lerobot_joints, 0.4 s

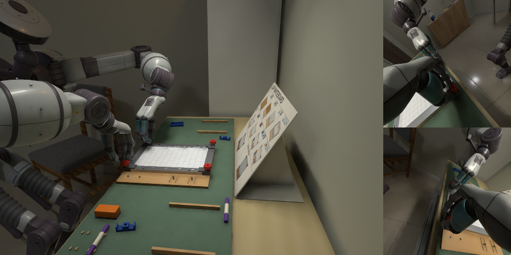R joints 141 64 -110 131 100 -44 -16, 548 -121 846, 1 1 -100, 21 98 1, 22, tips 21 37 153, 34 79 155, 9 80 155. L joints 135 53 -104 119 119 -53 -48, 585 76 846, 0 -1 -100, 21 98 -2, 21, tips 22 -37 153, 34 -79 154, 9 -79 154. Torso joints 281. Base. Camera 933 -871 1242, -16 93 -34, 99 16 -4
{"right_j1.pos": 141.1, "right_j2.pos": 63.8, "right_j3.pos": -110.3, "right_j4.pos": 131.4, "right_j5.pos": 100.3, "right_j6.pos": -43.8, "right_j7.pos": -16.2, "right_grip.pos": 18, "right_thumb_x.pos": 21.3, "right_thumb_y.pos": 37.0, "right_thumb_z.pos": 153.2, "right_index_x.pos": 34.1, "right_index_y.pos": 79.0, "right_index_z.pos": 154.6, "right_middle_x.pos": 9.0, "right_middle_y.pos": 79.6, "right_middle_z.pos": 154.5, "left_j1.pos": 134.9, "left_j2.pos": 52.5, "left_j3.pos": -103.5, "left_j4.pos": 118.6, "left_j5.pos": 119.0, "left_j6.pos": -53.1, "left_j7.pos": -47.8, "left_grip.pos": 18, "left_thumb_x.pos": 21.5, "left_thumb_y.pos": -37.2, "left_thumb_z.pos": 153.1, "left_index_x.pos": 33.7, "left_index_y.pos": -79.2, "left_index_z.pos": 154.4, "left_middle_x.pos": 8.7, "left_middle_y.pos": -78.8, "left_middle_z.pos": 154.2, "t1.pos": 281.5, "forward.pos": 0.0, "left.pos": 0.0, "turn_left.pos": 0.0}

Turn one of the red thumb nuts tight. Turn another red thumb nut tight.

{"right_j1.pos": 140.3, "right_j2.pos": 64.7, "right_j3.pos": -109.4, "right_j4.pos": 128.9, "right_j5.pos": 103.3, "right_j6.pos": -44.9, "right_j7.pos": -20.7, "right_grip.pos": 18, "right_thumb_x.pos": 21.9, "right_thumb_y.pos": 37.0, "right_thumb_z.pos": 153.2, "right_index_x.pos": 34.2, "right_index_y.pos": 78.9, "right_index_z.pos": 154.6, "right_middle_x.pos": 8.5, "right_middle_y.pos": 77.3, "right_middle_z.pos": 153.9, "left_j1.pos": 135.0, "left_j2.pos": 55.2, "left_j3.pos": -103.5, "left_j4.pos": 120.9, "left_j5.pos": 118.6, "left_j6.pos": -53.4, "left_j7.pos": -47.9, "left_grip.pos": 17, "left_thumb_x.pos": 21.5, "left_thumb_y.pos": -38.2, "left_thumb_z.pos": 153.2, "left_index_x.pos": 33.9, "left_index_y.pos": -78.2, "left_index_z.pos": 154.1, "left_middle_x.pos": 8.7, "left_middle_y.pos": -79.5, "left_middle_z.pos": 153.9, "t1.pos": 280.7, "forward.pos": 0.0, "left.pos": 0.0, "turn_left.pos": 0.0}
